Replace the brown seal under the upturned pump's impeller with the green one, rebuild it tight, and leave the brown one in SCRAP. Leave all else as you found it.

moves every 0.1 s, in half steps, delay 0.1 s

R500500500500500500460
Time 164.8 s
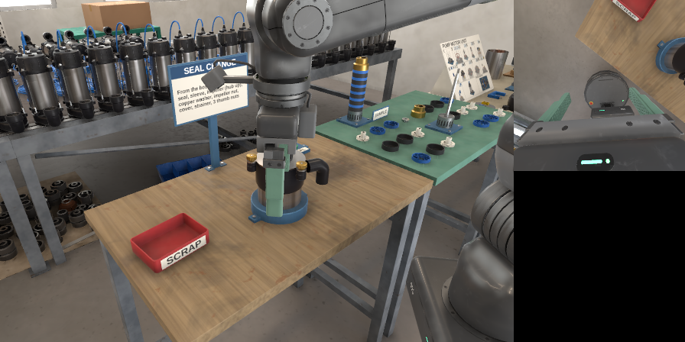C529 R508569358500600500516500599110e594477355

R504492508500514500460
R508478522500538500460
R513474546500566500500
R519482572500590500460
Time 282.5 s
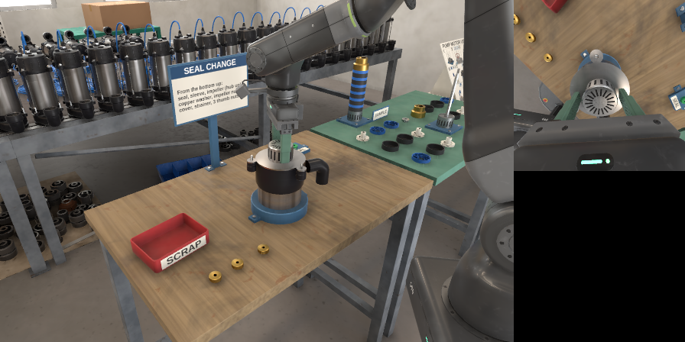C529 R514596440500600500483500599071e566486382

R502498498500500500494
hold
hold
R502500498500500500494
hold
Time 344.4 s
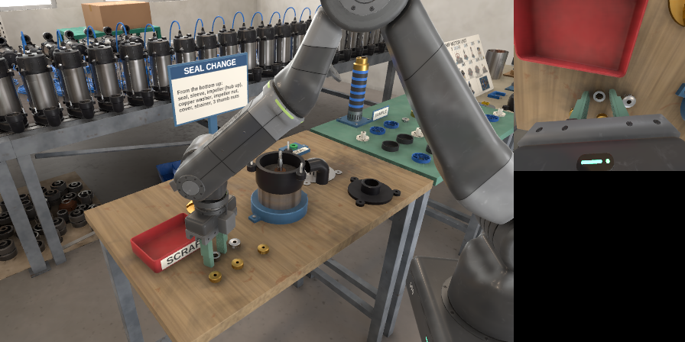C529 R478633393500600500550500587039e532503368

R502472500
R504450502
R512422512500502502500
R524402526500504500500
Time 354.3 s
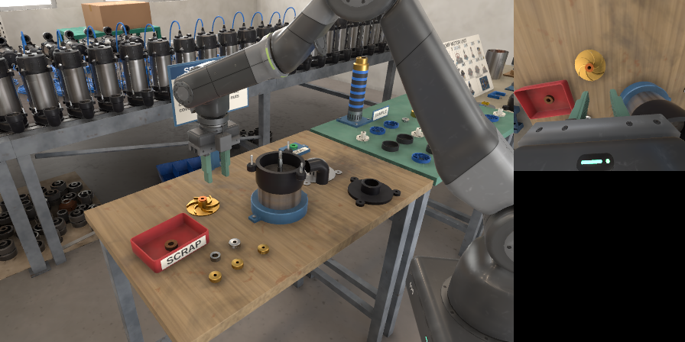C529 R478610440500600499577501563038e539503390

R570494603500508498500
R570498603500508498500
R570498605502506500500
R572498603502506500500
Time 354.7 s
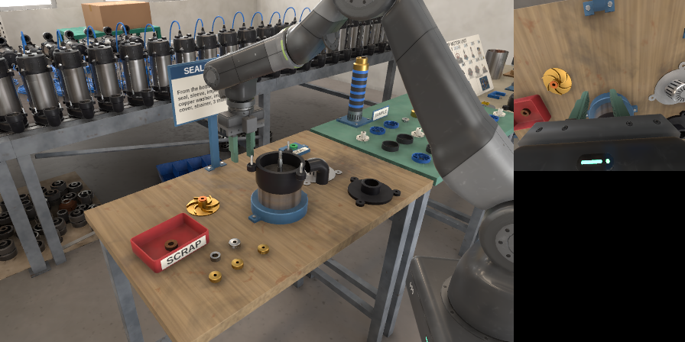C529 R493609463500600499580500559038e545505401

R570502603502508500500
R568504603500508500500
R570506603500506500500
R570510603502506500500
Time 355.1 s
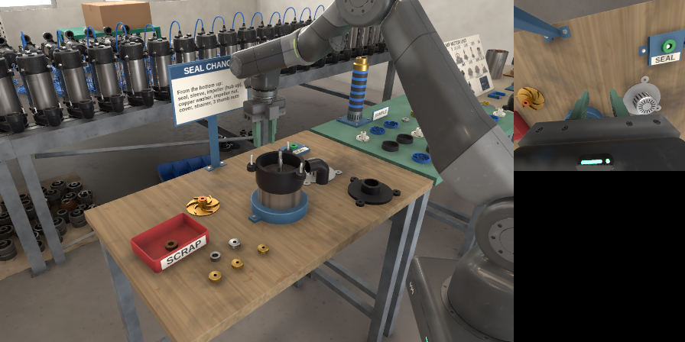C529 R508609486500600499583501555038e550509414

R570516601502508500500
R568522601502508500500
R564530595502506500500
R553538577500506500500
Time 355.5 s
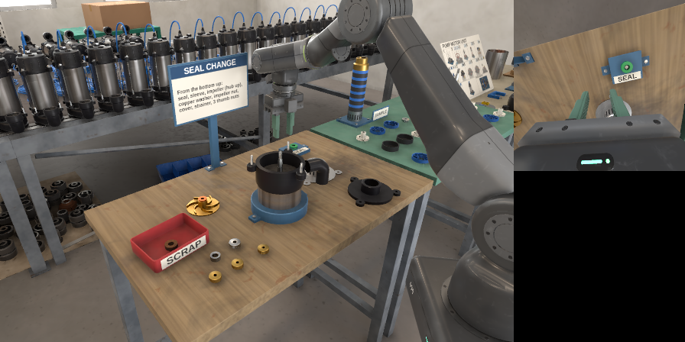C529 R522613508500600500586501551038e555519429

R537542555
R522538528502502500500
R510528510502502500500
hold
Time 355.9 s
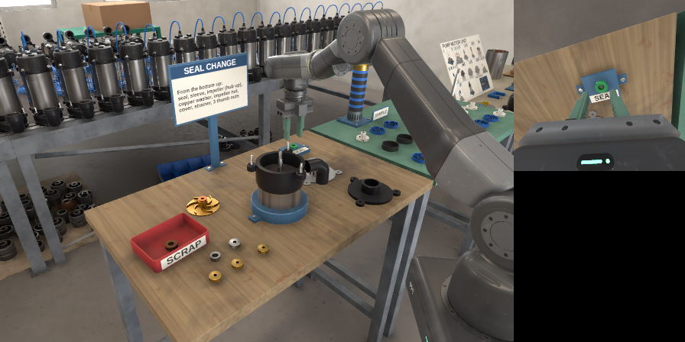C529 R531622521500600500588501548038e558530438

R500502498
hold
hold
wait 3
R500496496
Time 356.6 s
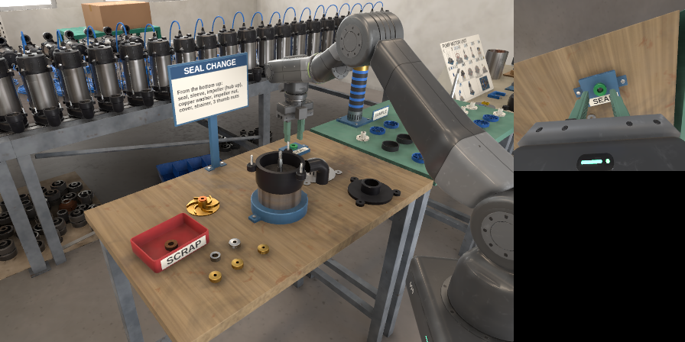C529 R531624521500600500588500548038e557531439

hold
hold
hold
R502514500
R504528500
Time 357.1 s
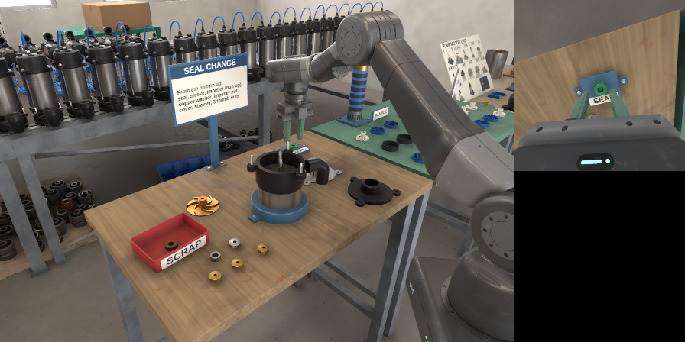C529 R531623521500600500588500548038e557531439

R504530500
R502520498
R500510498
hold
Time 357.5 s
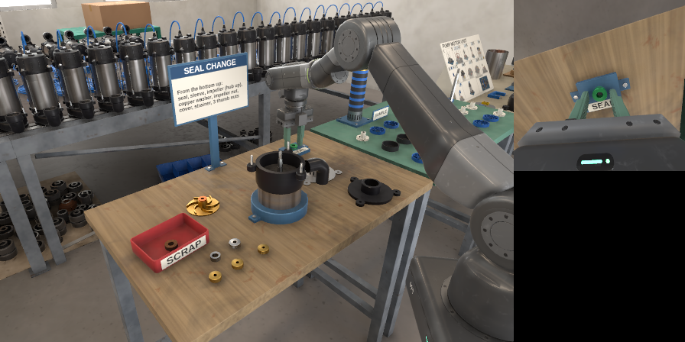C529 R531629521500600500588500548038e557533440

hold
hold
R502498498500500500461
hold
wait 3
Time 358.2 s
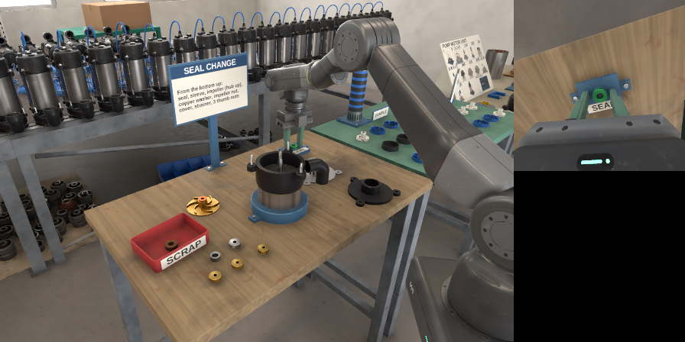C529 R531630521500600500588500548030e557534440

hold
R502488498
R502470498
R498444490502496500500
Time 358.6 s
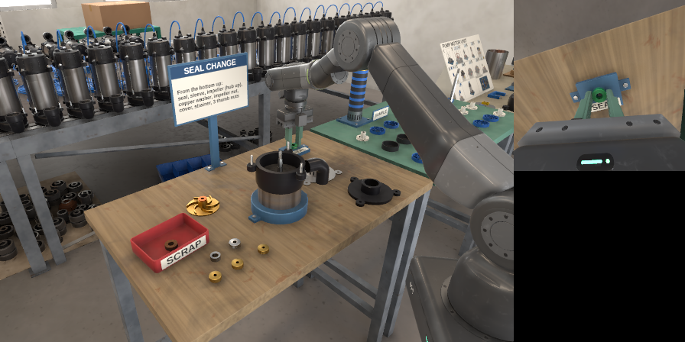C529 R531629521500600500588500548026e557534440

R496424474500492500500
R491414450500488500500
R487414428500486500500
R483420410500484500500
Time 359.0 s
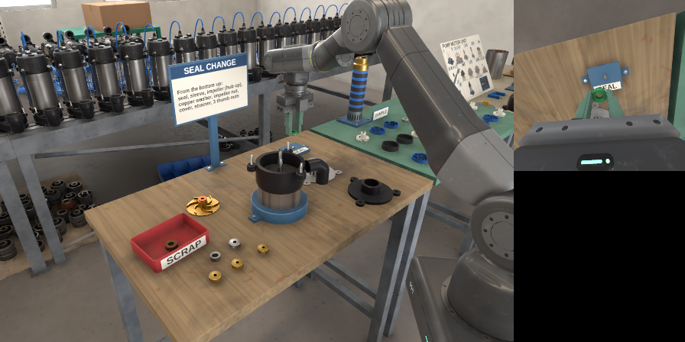C529 R530613514500600500584500554026e558523434

R480430400498484500500
R480440394498484498500
R478446390500484498500
R478452388500484500500
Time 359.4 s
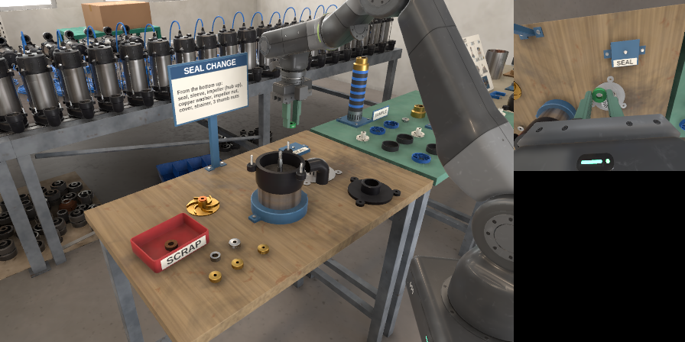C529 R525599493500600500577500563026e560506417

R478456386498484500500
R478462384498484500500
R478466384500484500500
R478472384500484500500
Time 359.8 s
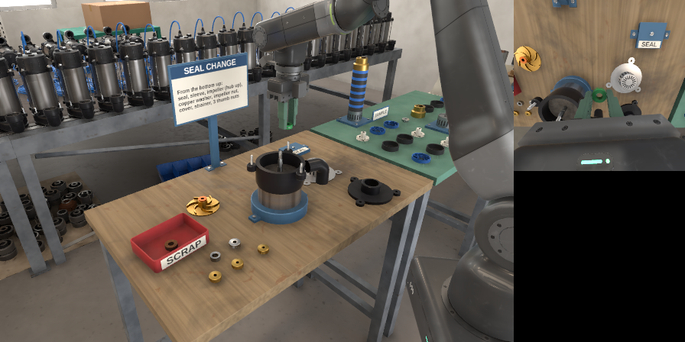C529 R520590469500600500569499572026e564493399

R476478384498486500500
R478492396498486500500
R483506414498488500500
R491516442498492502500
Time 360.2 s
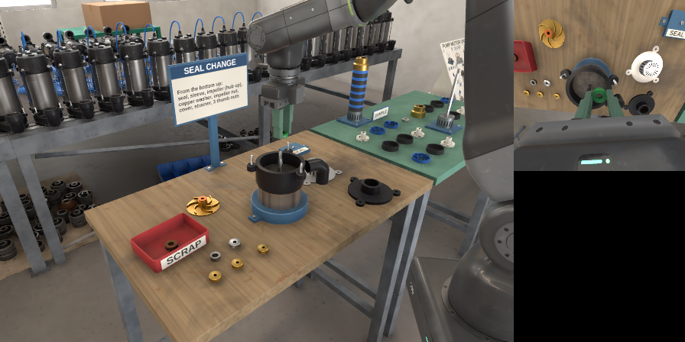C529 R515587446500600500561499579026e568486384

R494520470500496502500
R498516488500498500500
R500508496
hold
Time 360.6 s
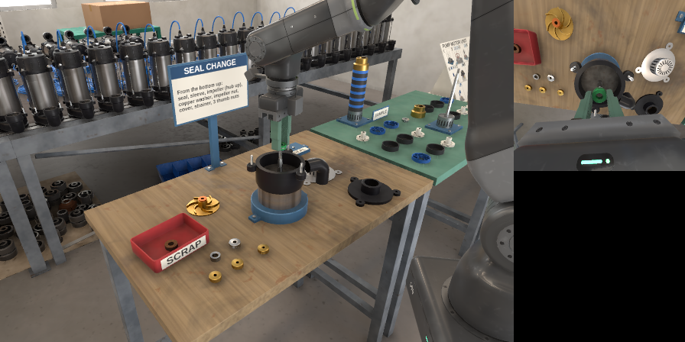C529 R514591440500600500559500581026e568485381

hold
hold
R502506498
R502516498
R502522498
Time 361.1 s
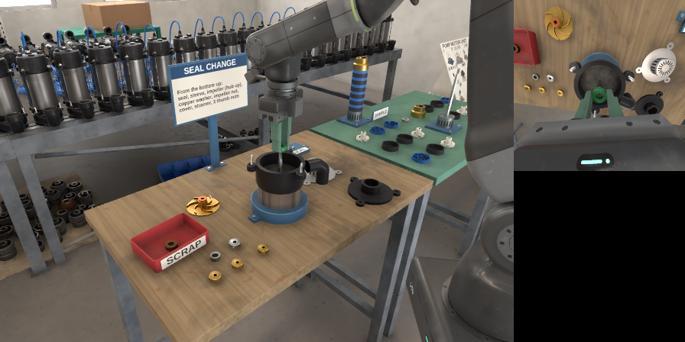C529 R514592440500600500559500581026e568485381

R502522498
R502524498
R502526498
R500528498
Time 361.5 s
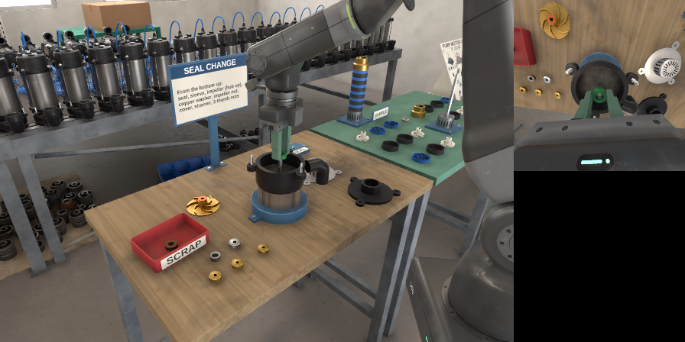C529 R514597440500600500559500581026e566486383

R500526498
R502530496
R502532496
R502534496
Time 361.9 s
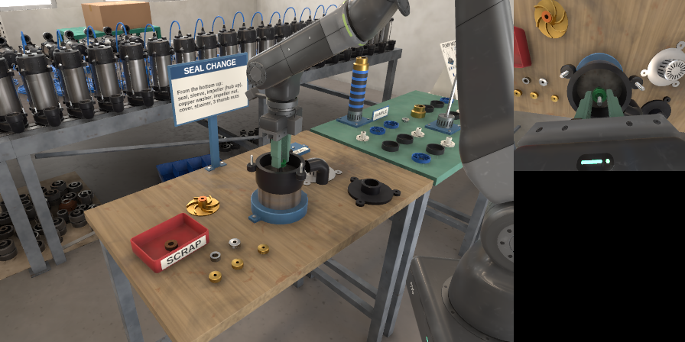C529 R514603440500600500559500581026e563487384

R502530496
R500520496
hold
hold
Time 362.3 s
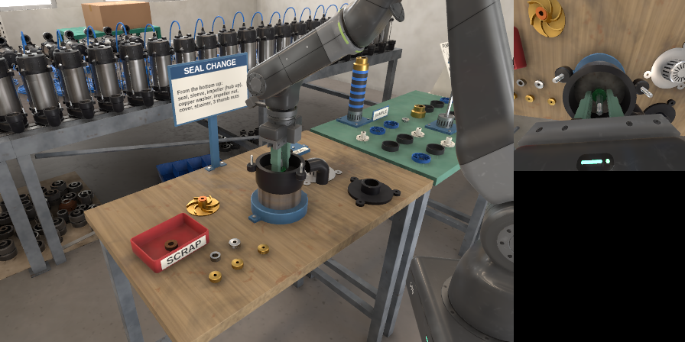C529 R514607440500600500559500581026e561489386

hold
R502506496
R502508496
R502510498
R500512496
R500512496
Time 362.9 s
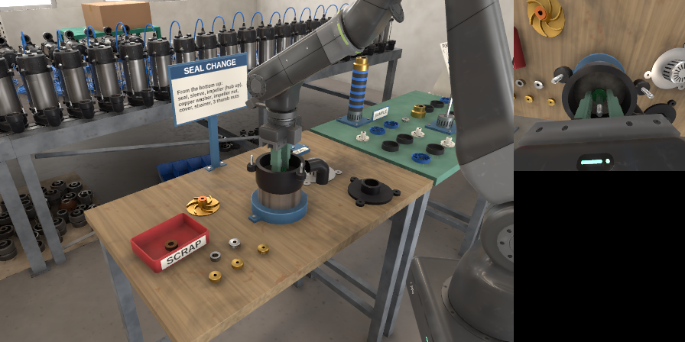C529 R514608440500600500559500581026e561489386

R500516496
R500520496
R500500498
hold
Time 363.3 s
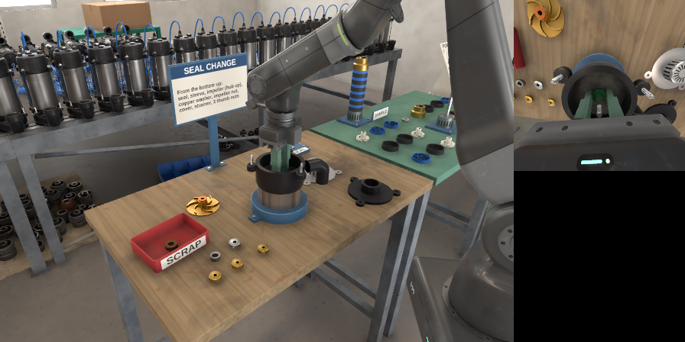C529 R514608440500600500559500581026e560489386

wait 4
R500500496500500500510
hold
hold
hold
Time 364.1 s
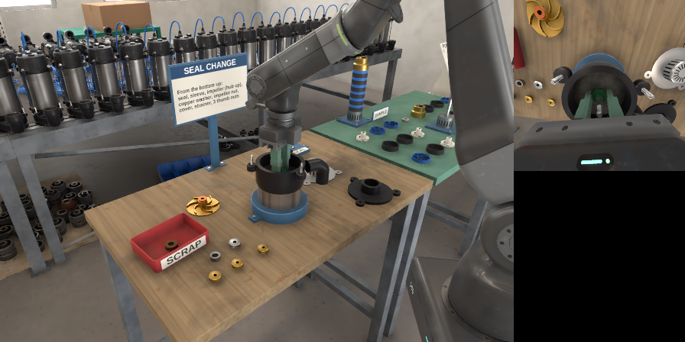C529 R514608440500600500559500581026e561489386

hold
R502498498
R502492498
R502474498
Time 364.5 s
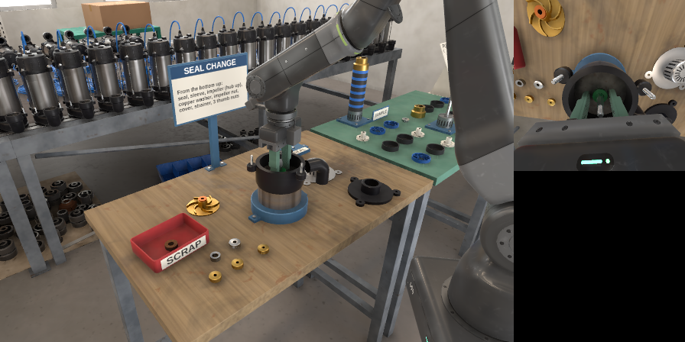C529 R514608440500600500559500581036e560489386

R502454498
R502440498
R500434498
R498432494500498500500
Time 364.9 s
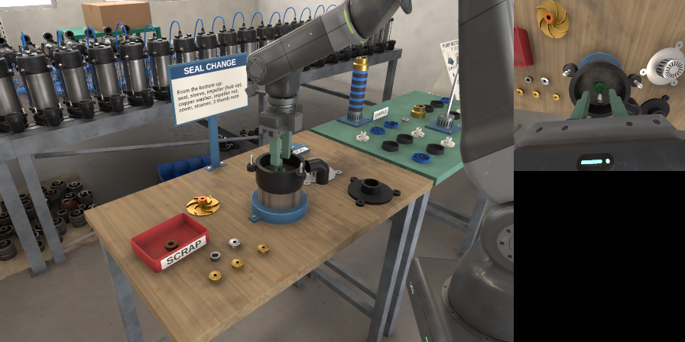C529 R514598439500600500559500581036e564487383

R490438484
R473458464500498500500
R455484441500496500500
R439510421500496500500
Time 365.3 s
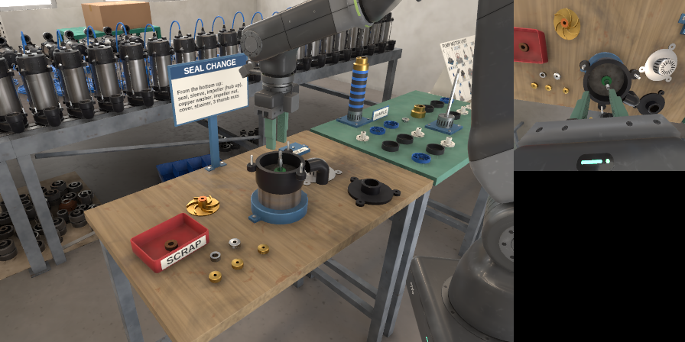C529 R510587434500600500558500582036e569484378

R431532411500496500500
R430548407500494500500
R431558411500494502500
R433566415498496502500
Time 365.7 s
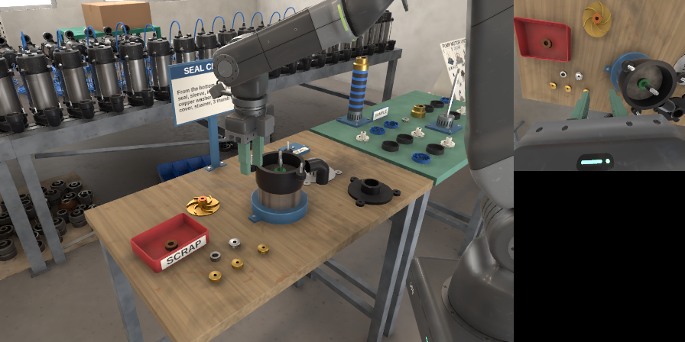C529 R495595416501600501554499584036e562486373

R437574419498496502500
R441582425500494500500
R451586433500494500500
R465582451500496502500
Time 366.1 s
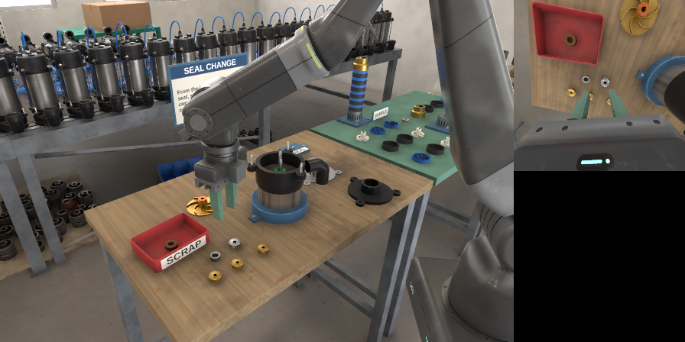C529 R482612399501600500551499586036e548492369

R478570472
R490552488498498502500
R498532496
R502514500
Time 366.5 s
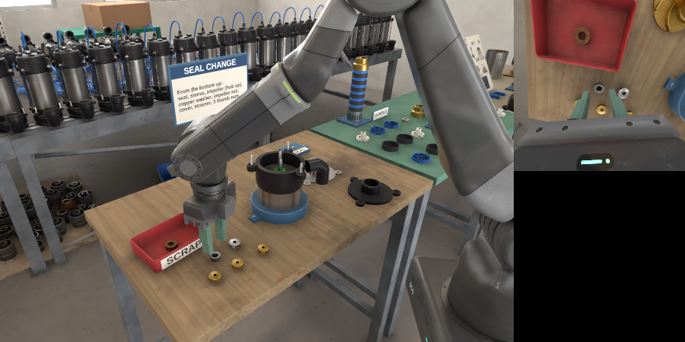C529 R478625393500600500550500587036e537499367

R502502500
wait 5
R502500500
hold
hold
R502514500502500500497
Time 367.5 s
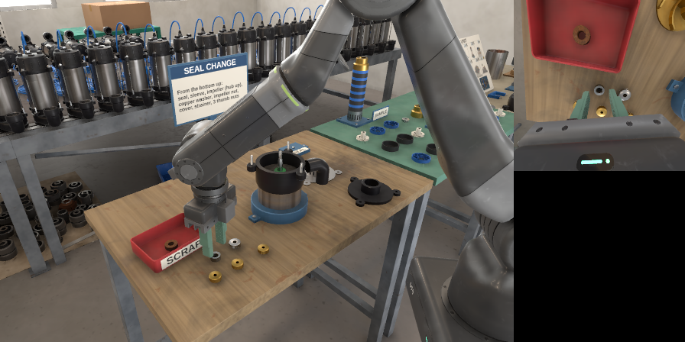C529 R478627393500600500550500587036e536500367

R502528500502500500497
R502530500500500500500
R502522500
hold
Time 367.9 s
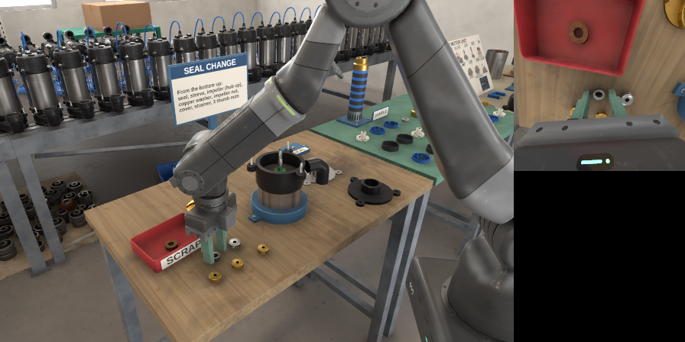C529 R478632394500600500550500587033e533502368

R502504498
hold
hold
R500498500
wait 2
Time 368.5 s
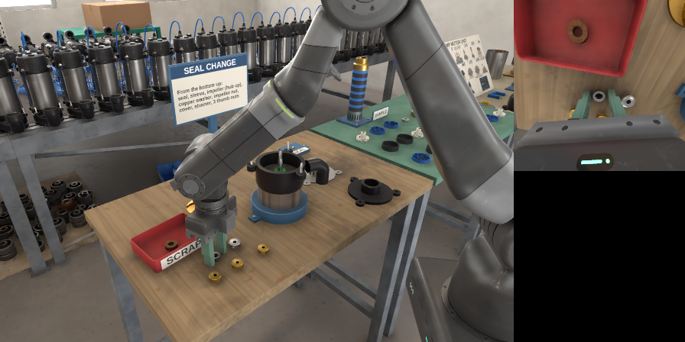C529 R478633393500600500550500587033e532503368

R502498500
hold
R502498500500500500495
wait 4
R502498500500500500495
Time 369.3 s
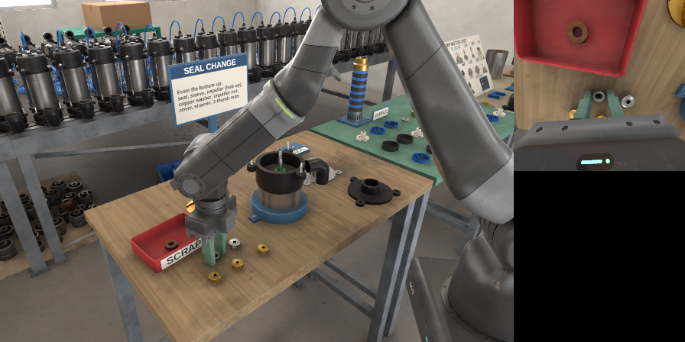C529 R478633393500600500550500587028e532503368

hold
R502500500500500500495
hold
R500500498500500500495
